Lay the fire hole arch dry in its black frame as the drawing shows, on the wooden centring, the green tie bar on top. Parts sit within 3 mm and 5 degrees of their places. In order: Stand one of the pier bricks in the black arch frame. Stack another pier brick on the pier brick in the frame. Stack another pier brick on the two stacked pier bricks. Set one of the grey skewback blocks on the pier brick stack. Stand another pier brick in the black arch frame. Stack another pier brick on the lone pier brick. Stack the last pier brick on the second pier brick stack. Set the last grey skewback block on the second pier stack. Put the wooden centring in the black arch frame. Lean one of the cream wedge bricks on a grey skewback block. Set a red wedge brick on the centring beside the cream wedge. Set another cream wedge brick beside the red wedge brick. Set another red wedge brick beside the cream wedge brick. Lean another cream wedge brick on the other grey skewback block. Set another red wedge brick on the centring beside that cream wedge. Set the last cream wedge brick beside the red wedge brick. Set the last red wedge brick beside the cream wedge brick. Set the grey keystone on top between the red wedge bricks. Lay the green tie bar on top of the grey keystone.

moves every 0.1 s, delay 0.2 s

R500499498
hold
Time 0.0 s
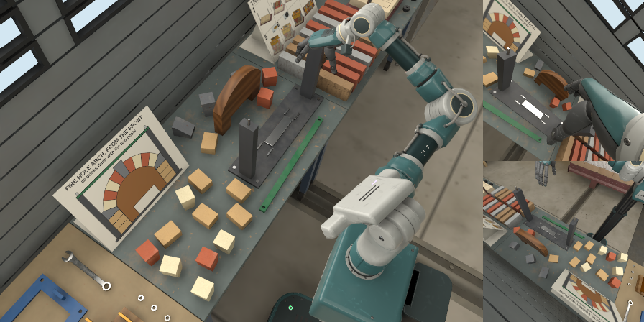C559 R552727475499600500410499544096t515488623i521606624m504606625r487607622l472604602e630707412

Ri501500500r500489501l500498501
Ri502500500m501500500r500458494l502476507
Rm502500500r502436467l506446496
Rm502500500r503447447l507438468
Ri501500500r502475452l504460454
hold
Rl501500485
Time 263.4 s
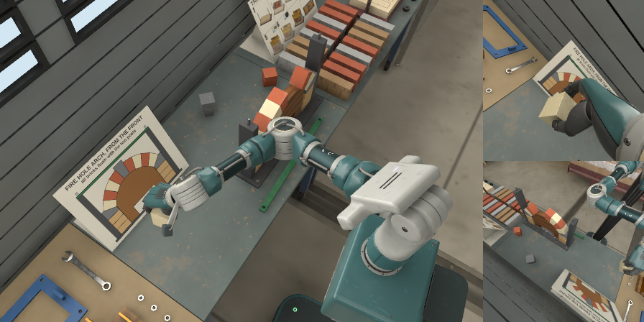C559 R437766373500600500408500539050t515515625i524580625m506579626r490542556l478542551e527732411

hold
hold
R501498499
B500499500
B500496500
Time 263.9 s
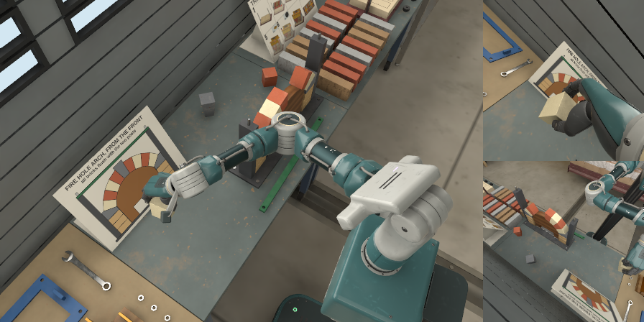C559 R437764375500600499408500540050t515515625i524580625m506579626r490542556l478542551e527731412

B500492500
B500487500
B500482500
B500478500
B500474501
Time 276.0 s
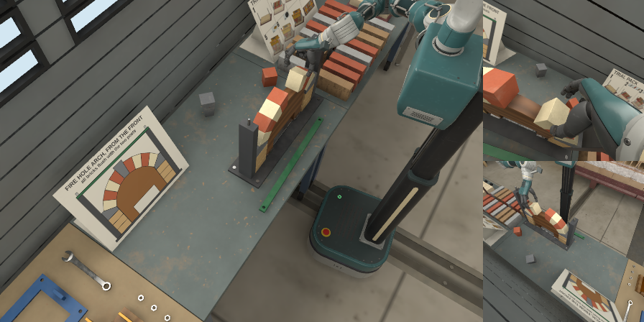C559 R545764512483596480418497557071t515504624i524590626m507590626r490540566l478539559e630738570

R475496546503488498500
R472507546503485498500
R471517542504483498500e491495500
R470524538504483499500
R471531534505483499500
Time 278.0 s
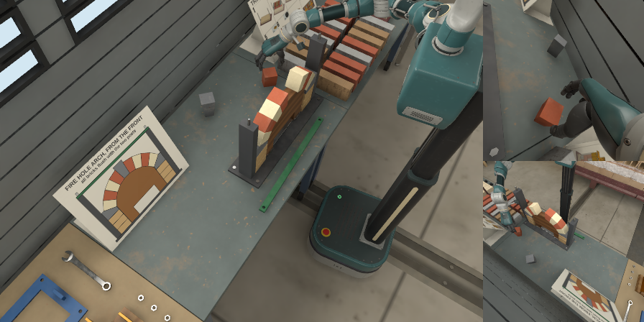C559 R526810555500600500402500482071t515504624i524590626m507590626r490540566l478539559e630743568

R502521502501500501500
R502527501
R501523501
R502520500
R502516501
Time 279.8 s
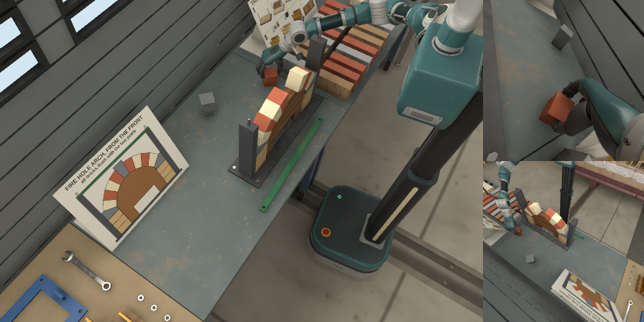C559 R526823556499600501402500482053t515513625i524580626m507581626r490540566l478539559e629748565

Rt504538489i498482497m500481495r500500497l501501497
Rt504539488i498480496m500479494r500500497l501500498
Ri498479496m500478494r500500497l500500498
Rr500500497l500500498
Rr500500497l500500498
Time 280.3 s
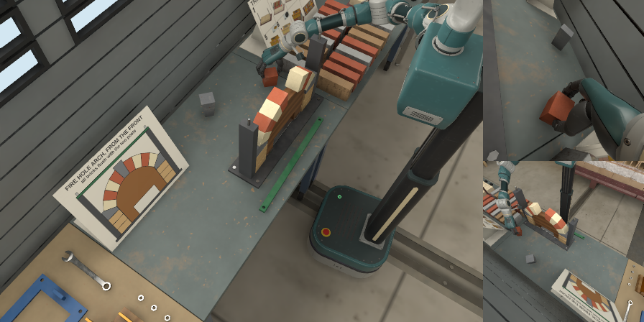C559 R526823556499600501402500482050t515515624i524580626m507580625r490540562l479540556e629748565

hold
Rm499479494r500501497l500501498
hold
R500501500
Rr500501499l500501498
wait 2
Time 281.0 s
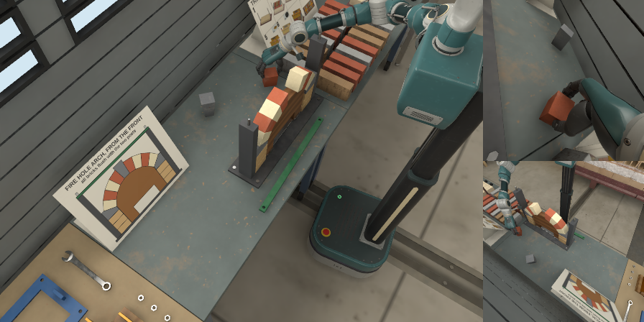C559 R526823556499600501402500482050t515515624i523580626m507580625r490541557l478541552e628748565

R500490501t503539488r499501499
R500477501
R497462502
R494454500
R487449498499502500500
R481449494498503500500e479483502
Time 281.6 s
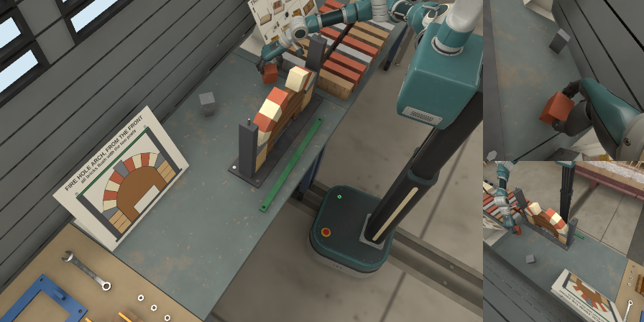C559 R525813556499600501402499482050t515515625i523580626m507580625r490542556l478542551e630743568

R477451487496506499500e473484499
R477454480495509499500e470487496
R482456472494512500500e473491494
R489458467494513500500e477492494
R498460462494513500500e480494494
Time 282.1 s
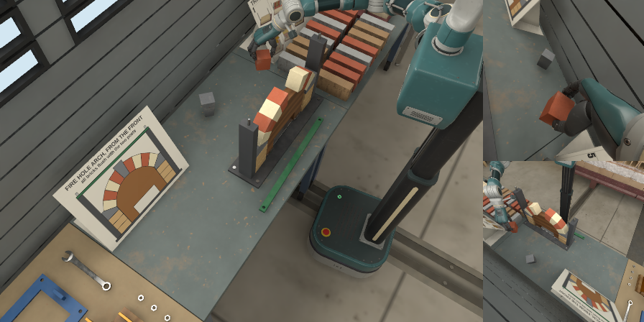C559 R515789549500600496400500492050t515515625i523580626m507580625r490542556l478542551e621736568

R503462460495512500500e480494494
R508464458495512501500e482495494
R512466457495513501500e481496493
R517468456495514501500e479497491
R521471456496514501500e476499489
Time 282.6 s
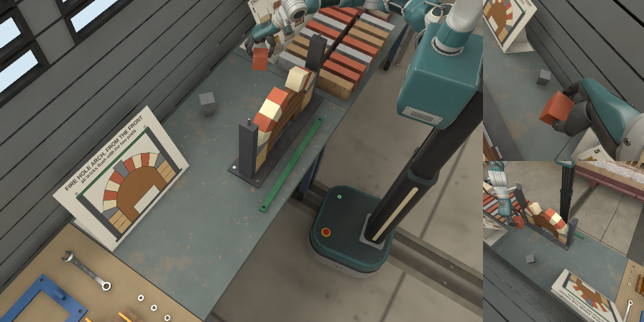C559 R514769528497599487401499514050t515515625i523580626m507580625r490542556l478542551e616733568

R525476456496516501500e474502486
R529483456496517501500e473504484
R535493459496518501500e474508482
R538504464497518501500e477513481
R536513474498515500500e482516482
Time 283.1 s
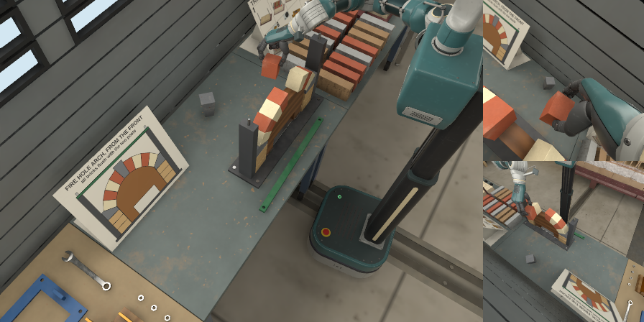C559 R525757505491598482409499540050t515515625i523580626m507580625r490542556l478542551e610735564

R531516482498510500500e487515485
R519513492
hold
hold
R501500501500500499500
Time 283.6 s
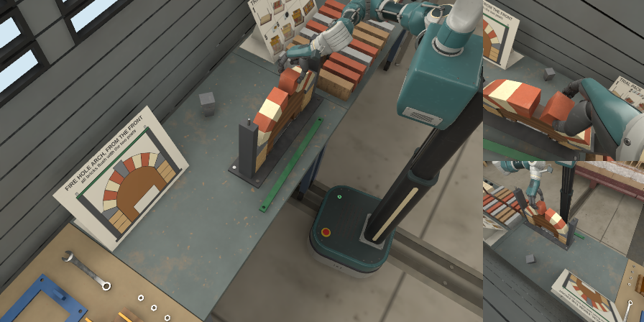C559 R538762495486597481418499557050t515515625i523580626m507580625r490542556l478542551e609740561

hold
hold
R504506505
R505512508499500500500
R506514509
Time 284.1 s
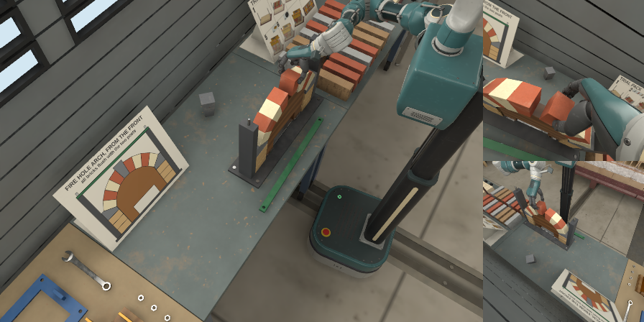C559 R538762495487597481418500557050t515515625i523580626m507580625r490542556l478542551e609740561

R505511507
R505508505
R504506504
R504504505
R504503505
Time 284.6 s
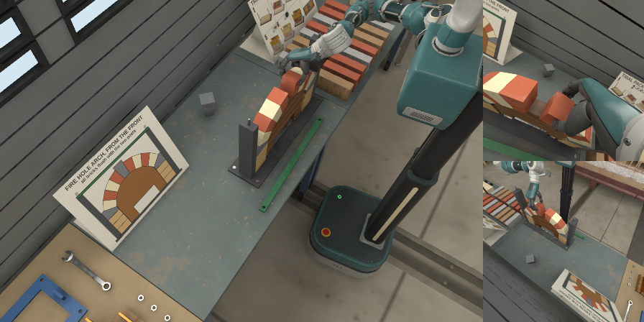C559 R540768498487597481418501557050t515515625i523580626m507580625r490542556l478542551e614742563

hold
hold
hold
R502500501
hold
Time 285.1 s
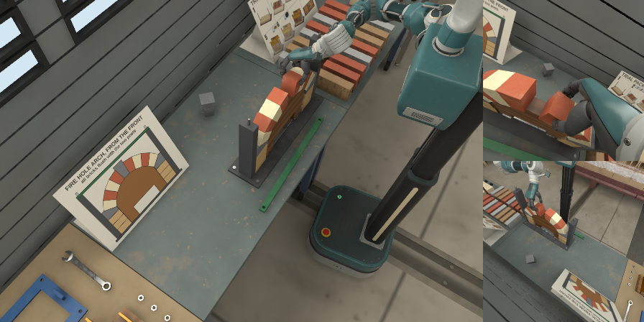C559 R541769499487597480418501557050t516515625i524580626m507579625r490542556l478542551e615742563

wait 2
Rt502536490i499482497m499481495r500501499
Rt500517497i500492499m500491498
Rt500499500i500501500m501500500r500499500
Rm500501500r500499500
Rt501499500i499502500m500502500
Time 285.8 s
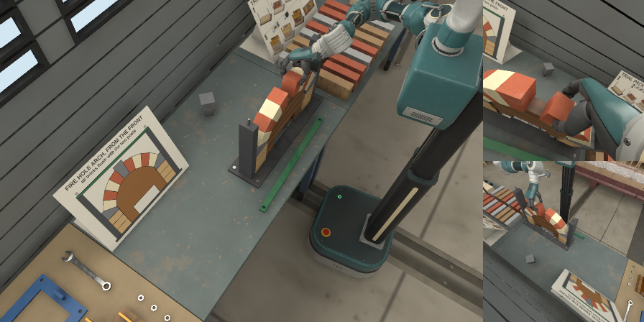C559 R541769499487597481418501557051t515514624i524580626m507580625r490543556l478542551e615742563

Rt500499500i500502500m500502500
Rt500497500i500504500m500504500
Rt500490499i500509500m500509500r500499502l500498504
Rt500491500r500499506l500499503
Rt500494500i500504500m500505500r500499505l501498506
Rt500499500m499500500
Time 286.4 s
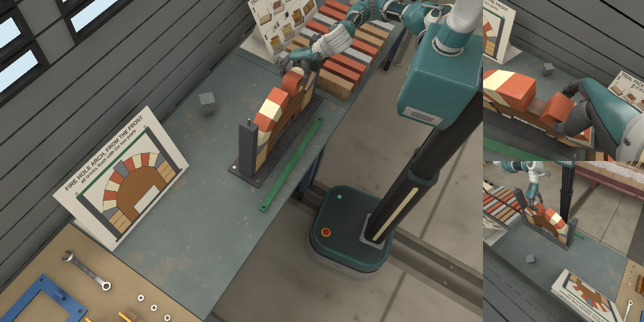C559 R541768499487597481418501557066t515507624i524588626m507588625r490541557l478541553e615742563

Rt500501500r500500505l500500503
Rm500499500l500500502
Rr500499503
Rr500500502l501500501
Rr500500501l501500501
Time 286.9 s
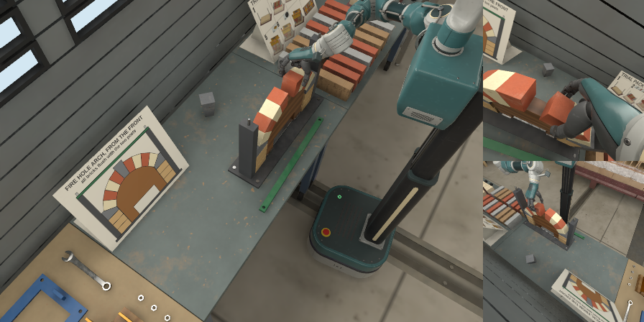C559 R541768499487597481418501557071t515504624i524590626m506590625r490540565l478540558e615742563

R501499502
R501493503
R501484505
R499475508500501499500
R492470512502504499500
R481473519504508497500
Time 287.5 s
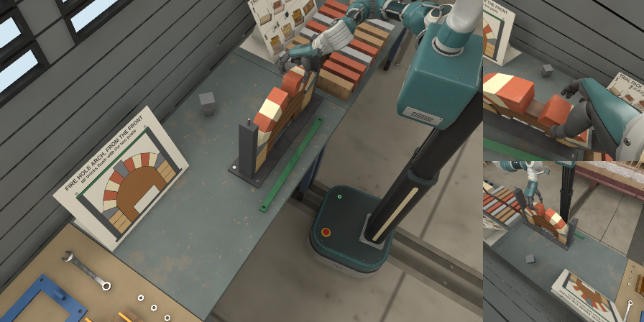C559 R540762500488597481418501557071t515504624i524590626m507590625r490540566l479539559e614740564

R472481524506512496500e463481486
R465493528506513495500e465484484
R464502528506512495500e468489483
R466507528505510496500e472494482
R472507523504508498500e476494484
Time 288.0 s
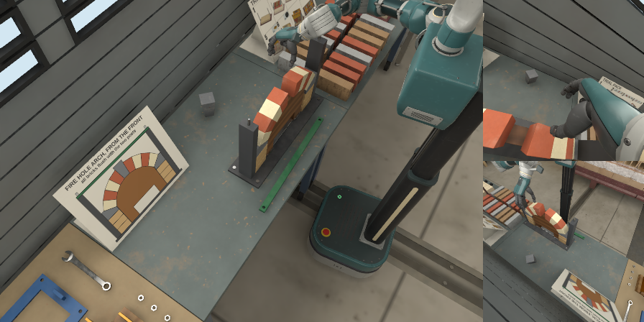C559 R526755512492599491430501571071t515504624i524590626m507590625r490540566l479539559e602732560

R484504514
hold
R502501501500500500500
hold
hold
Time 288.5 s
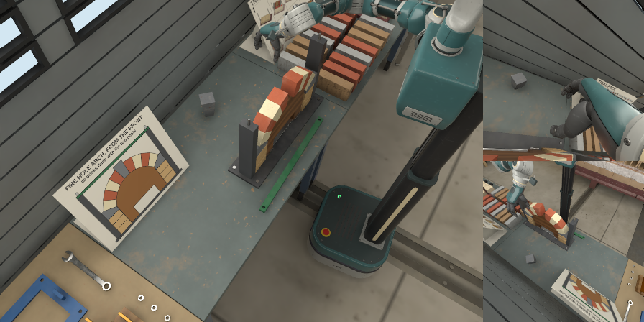C559 R518756518494600494435501576071t515504624i524590626m507590625r490540566l479539559e599731558

hold
B503504500
B511514500
B522527500
B532538500
B538546502
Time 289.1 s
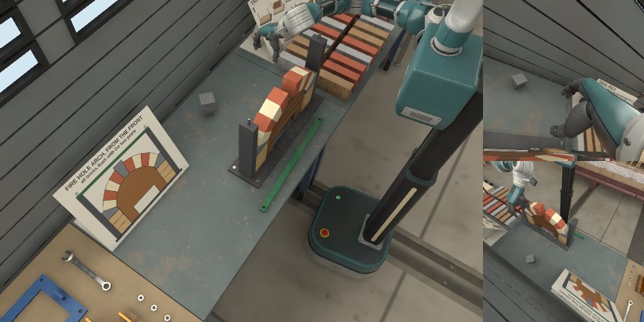C559 R514757518494600494435501576071t515504624i524590626m507590625r490540566l479539559e593731556

B539554507
B535551504
B531546499
B525530499
B511511495
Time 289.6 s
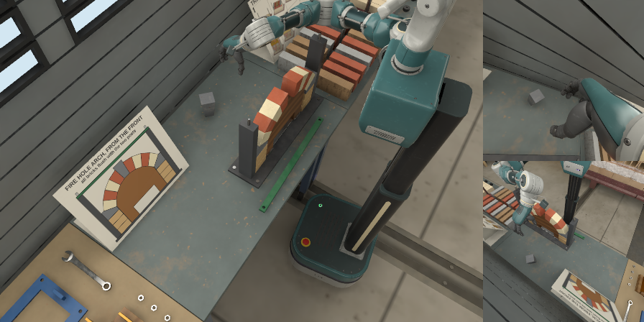C559 R480760505497600493435503576071t515504624i524590626m507590625r490540566l479539559e567731544

hold
hold
hold
hold
hold
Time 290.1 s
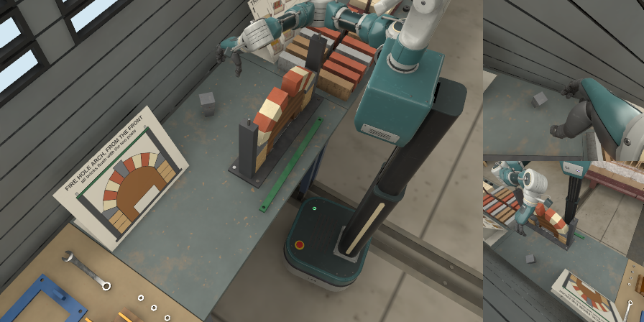C559 R483757501495600495435501576071t515504624i524590626m507590625r490540566l479539559e561730539

hold
hold
hold
hold
hold
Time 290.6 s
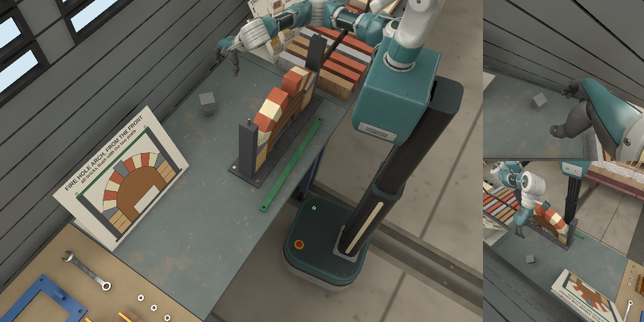C559 R482757502495600494435501576071t515504624i524590626m507590625r490540566l479539559e561730540

R488507494501501499500
R475514489501504499500
R466520491502510498500
R466525500503515497500
R471533512503518497500
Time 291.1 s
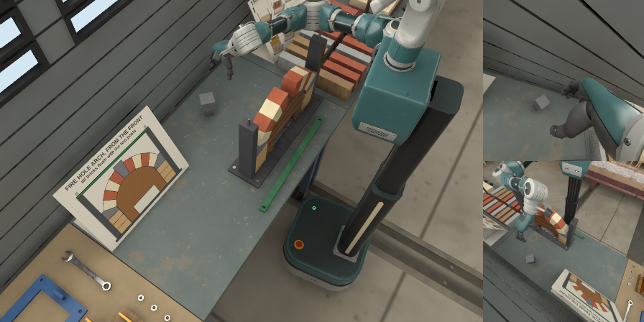C559 R474762500496600496440501580071t515504624i524590626m507590625r490540566l479539559e554731533

R477542521502519498500
R484549525501518499500e492513481
R488551524501515500500e494514482
R493554521501513501500e496516482
R496554518501510501500
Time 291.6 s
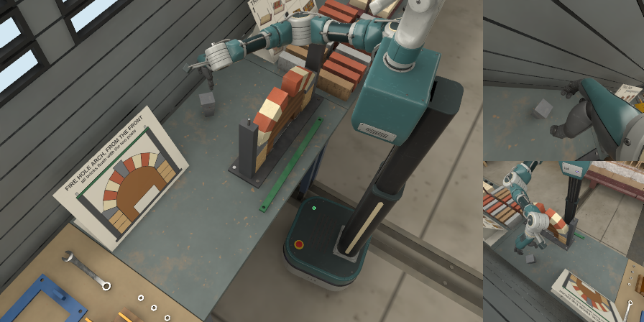C559 R462783509501600499467501594071t515504624i524590626m507590625r490540566l479539559e547737521

R498548513
R499539510
R501523506
hold
hold
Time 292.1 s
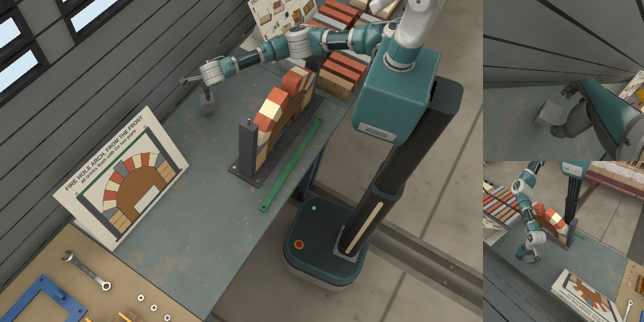C559 R460805515500600500475501597071t515504624i524590626m507590625r490540566l479539559e547744515

R502499500500501500500
hold
hold
R501510499
R502522499500501500500
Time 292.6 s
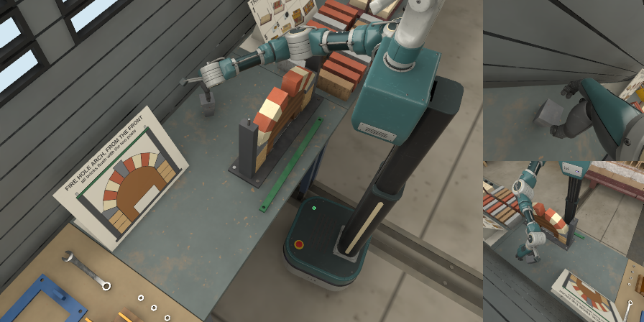C559 R461805515500600500476500597071t515504624i524590626m507590625r490540566l479539559e547744515

R502529499
R502526500
R501520500
R502516500
R502509500
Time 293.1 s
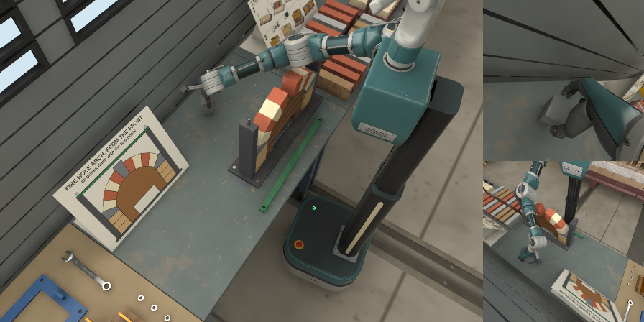C559 R461817515501600500477501597071t515504624i524590626m507590625r490540566l479539559e546748509

hold
hold
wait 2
R502498500
R502498499
hold
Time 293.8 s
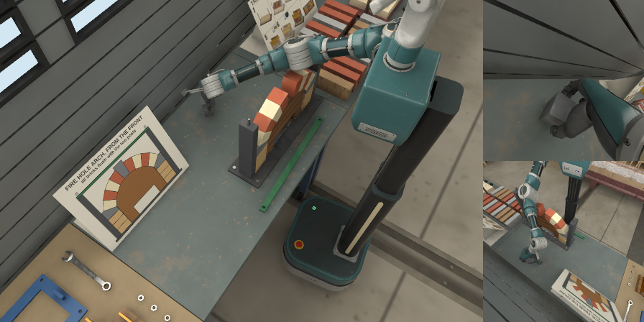C559 R461819515500600500477500597071t515504624i524590626m507590625r490540566l479539559e546749508

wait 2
R502499500t500503500i500499500m500497500
Rt500509500i500493500m500492500
Rt500512500i500489500m500488500
Rt500512500i500489500m500488500
Rt500511500m500501500
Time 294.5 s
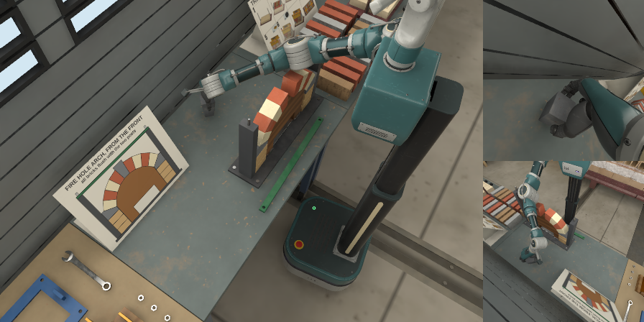C559 R461819515500600500477500597062t515509624i524586626m507585625r490540566l479539559e546749509

Rt500505499i500498499m500497499
Rt501520497i499492499m499490497r500500497l500500498
Rt503532492i498483497m499481495
Rt503536490i498481497m499480495r500500497l501500497
Rt504538489i499479496m499478494r500500497
Ri499479496r500500497l501501498
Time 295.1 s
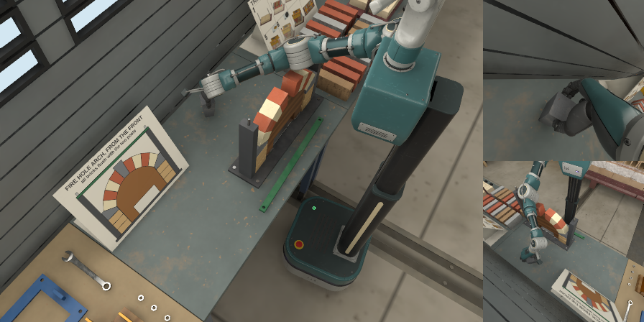C559 R461819515501600500477501597050t515516624i523581625m506581625r490540563l479539557e546749509

Rl500500498
Rt503538488m500479494r500500497l500500498
hold
R502493500r500501497l500501498
R503482500e499492509
R505467502e500487517
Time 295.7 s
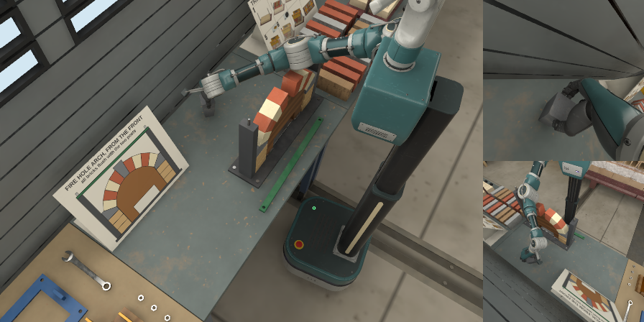C559 R461819515501600499477501597050t515516624i524580625m507580625r490540559l479540554e547749509

R508453504r500501498l500501498
R511446505499499500500
R515442507499496500500
R519442510500493500500r499501499
R521442511500491500500e516479534
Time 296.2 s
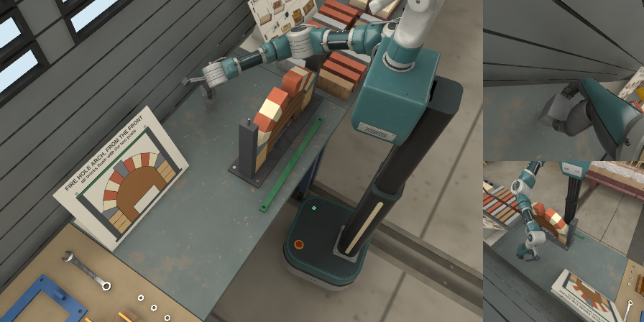C559 R464800516500600499476501597050t515515624i524580625m507580625r490541556l478541551e550743522

R523444512500489500500e518477534
R524444513500487500500e522477534
R527445514500486501500e525478533
R528446515499485501500e527478531
R530448516499484500500e530478529
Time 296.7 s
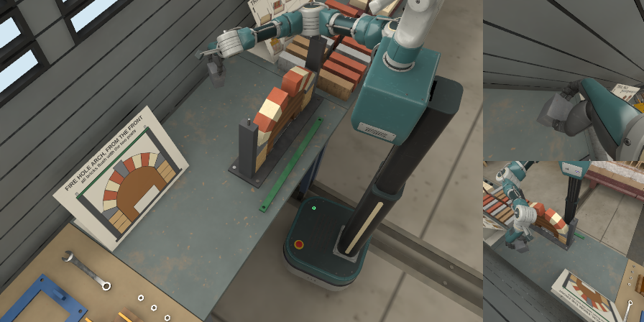C559 R474772523499600500458500591050t515515624i524580625m507580625r490542556l478542551e561732540

R531449518500483500500e532478527
R534452518500483500500e536479526
R536455520499483500500e541479525
R539460521499484500500
R540466522499485500500
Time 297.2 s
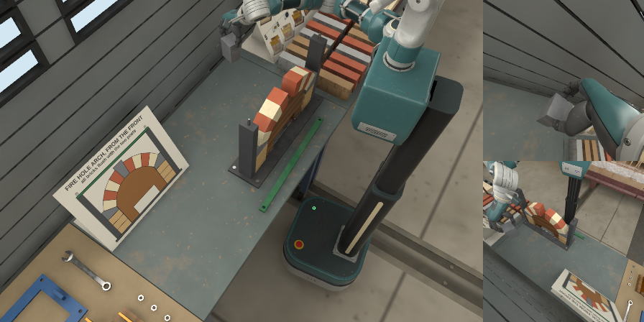C559 R490747531498600499434500575050t515515624i524580625m507580625r490542556l478542551e580721554

R532477516499489500500
R517488508
hold
R499499497500500500500
hold
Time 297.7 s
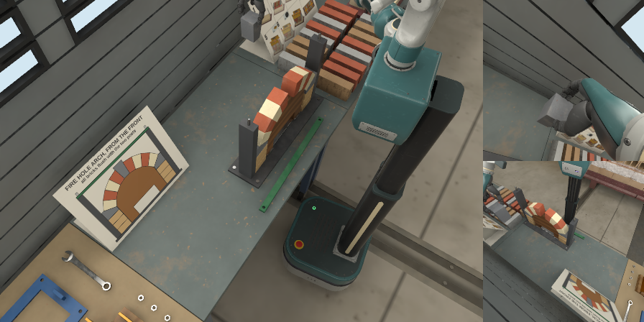C559 R504736539498600497421500562050t515515624i524580625m507580625r490542556l478542551e595717560

B499500500
B494504500
B484513500
B472523500
B461532500
